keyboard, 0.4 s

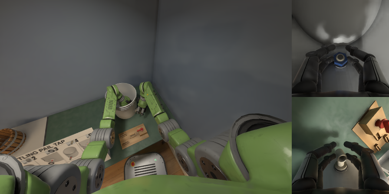R -34 747 375, -14 96 -25, -39 -28 -88, 18, tips 18 -17 147, 18 17 147, -18 19 147, -18 -19 147. L -125 751 413, 40 91 -2, 38 -14 91, 23, tips 18 19 147, 18 -19 147, -18 -24 148, -18 26 148. Base. Camera 818, 0 82 58, 100 0 0

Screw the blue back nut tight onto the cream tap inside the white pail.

R> middle 0 -2 -1 ring 0 1 -1 L> i1 middle 0 5 -1 ring 0 -6 -2
